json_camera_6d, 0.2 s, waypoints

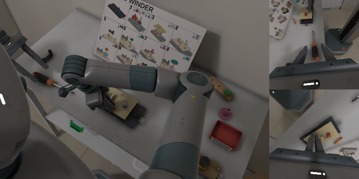R -88 62 896, 31 46 83, -17 -84 52, 9. L -384 -68 964, 61 64 47, -42 76 -49, 62. Base. Camera 850, 3 -53 -85
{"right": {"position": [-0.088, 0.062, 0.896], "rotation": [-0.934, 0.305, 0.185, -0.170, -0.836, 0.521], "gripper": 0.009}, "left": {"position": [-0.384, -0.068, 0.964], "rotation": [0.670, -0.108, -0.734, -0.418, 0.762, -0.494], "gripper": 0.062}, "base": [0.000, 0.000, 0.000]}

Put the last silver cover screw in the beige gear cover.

{"right": {"position": [-0.088, 0.063, 0.898], "rotation": [-0.934, 0.306, 0.184, -0.171, -0.835, 0.523], "gripper": 0.024}, "left": {"position": [-0.385, -0.068, 0.964], "rotation": [0.670, -0.108, -0.734, -0.418, 0.762, -0.494], "gripper": 0.062}, "base": [0.000, 0.000, 0.000]}
